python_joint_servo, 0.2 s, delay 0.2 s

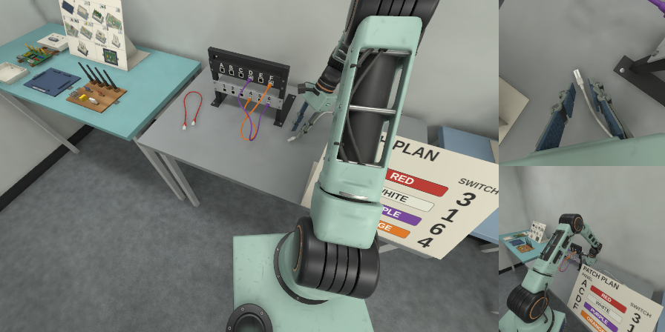R joints 14 45 -7 89 22 62 -146, 515 -90 46, -14 31 -94, 92 40 0, 30. Torso joints 340. Base. Camera -11 131 642, 53 -3 -85, -6 -100 0
arm.servo_j([0.243, 0.783, -0.122, 1.556, 0.383, 1.087, -2.545])
arm.gripper.move(0.030)
torso.move(0.340)
base.move(0.000, 0.000, 0.000)

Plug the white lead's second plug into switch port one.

arm.servo_j([0.239, 0.797, -0.115, 1.550, 0.364, 1.083, -2.573])
